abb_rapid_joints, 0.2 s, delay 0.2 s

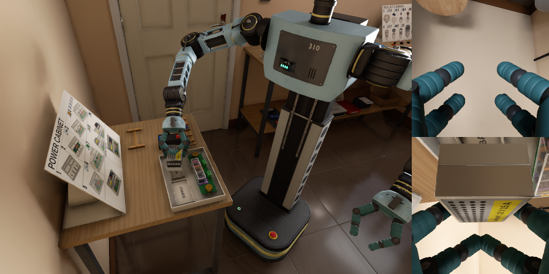R joints 42 63 -64 103 -101 30 73, 540 -191 107, 51 54 -67, -72 69 1, 48, tips 19 -30 130, 19 34 131, -19 5 124, -19 -5 124. L joints 102 117 -128 127 57 -23 -76, 423 410 152, 76 -13 -64, 17 99 0, 30, tips 19 23 131, 19 -23 131, -19 -24 131, -19 23 131. Torso joints 767. Base. Camera 935 346 733, -56 -53 -64, -70 71 2
T_ROB_R: MoveAbsJ [41.6,63.1,-63.9,102.9,-100.8,30.1,73.1], vmax, fine, tool0;
T_ROB_R: g_MoveTo 47.7;
T_ROB_R: Set_thumb [19.0,-30.0,130.2];
T_ROB_R: Set_index [18.6,33.9,130.8];
T_ROB_R: Set_middle [-18.6,5.2,124.0];
T_ROB_R: Set_ring [-18.6,-5.0,124.2];
T_ROB_L: MoveAbsJ [102.1,117.0,-128.1,127.3,56.6,-22.7,-75.7], vmax, fine, tool0;
T_ROB_L: g_MoveTo 30.2;
T_ROB_L: Set_thumb [18.9,23.2,131.0];
T_ROB_L: Set_index [18.6,-23.2,131.2];
T_ROB_L: Set_middle [-18.6,-23.8,130.8];
T_ROB_L: Set_ring [-18.6,23.3,131.0];
Set_torso [767.2];
Set_base [0.0,0.0,0.0];

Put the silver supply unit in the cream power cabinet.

T_ROB_R: MoveAbsJ [47.9,39.4,-64.3,78.2,-88.3,40.4,45.2], vmax, fine, tool0;
T_ROB_R: g_MoveTo 33.1;
T_ROB_R: Set_thumb [18.8,3.5,117.3];
T_ROB_R: Set_index [18.6,-18.0,104.8];
T_ROB_R: Set_middle [-18.6,-14.2,111.4];
T_ROB_R: Set_ring [-18.6,14.6,111.6];
T_ROB_L: MoveAbsJ [101.9,117.2,-128.0,127.4,56.7,-22.5,-75.9], vmax, fine, tool0;
T_ROB_L: Set_thumb [18.9,23.4,131.0];
T_ROB_L: Set_index [18.6,-22.7,131.2];
T_ROB_L: Set_middle [-18.6,-24.1,130.8];
T_ROB_L: Set_ring [-18.6,23.0,130.9];
Set_base [0.0,0.1,0.0];
